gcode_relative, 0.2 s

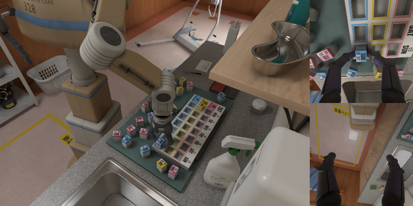R 284 -13 1274, 0 0 -100, 0 100 0, 126, tips 0 -74 146, 0 74 147. L 231 524 964, 0 0 -100, 25 97 0, 21, tips 0 18 146, 0 -19 146. Base. Camera 671 660 1640, -67 -25 -70, -35 94 1

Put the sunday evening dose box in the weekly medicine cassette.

T2 G91 G1 X-0.6 Y-0.8 Z0.7 A0.0 B0.0 C0.0 S5.8
T2 M100 (thumb) 0.0 2.6 0.9
T2 M100 (index) 0.0 -2.8 2.3
